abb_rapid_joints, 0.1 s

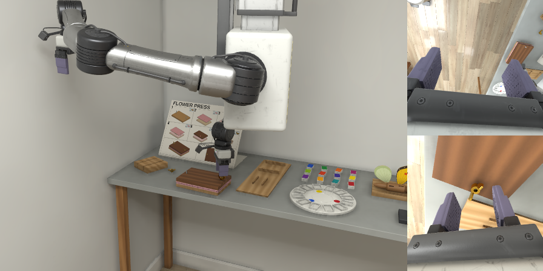R joints -35 71 -32 131 24 -59 -137, 127 -358 87, 0 0 -100, 29 -96 0, 50. L joints 100 7 -79 67 -86 101 45, 595 -18 560, 4 -6 -100, -27 -96 5, 94. Torso joints 680. Base. Camera -1 1304 774, 12 -95 -30, -99 -13 1
T_ROB_R: MoveAbsJ [-34.9,70.9,-31.9,130.6,24.5,-59.4,-137.0], vmax, fine, tool0;
T_ROB_R: g_MoveTo 49.9;
T_ROB_L: MoveAbsJ [99.5,7.4,-78.8,66.8,-86.0,100.9,45.0], vmax, fine, tool0;
T_ROB_L: g_MoveTo 94.0;
Set_torso [680.1];
Set_base [0.0,0.0,0.0];

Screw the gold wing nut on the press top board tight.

T_ROB_R: MoveAbsJ [-35.5,70.6,-31.4,130.4,24.4,-59.3,-134.8], vmax, fine, tool0;
T_ROB_R: g_MoveTo 27.9;
Set_base [-0.2,0.0,0.0];
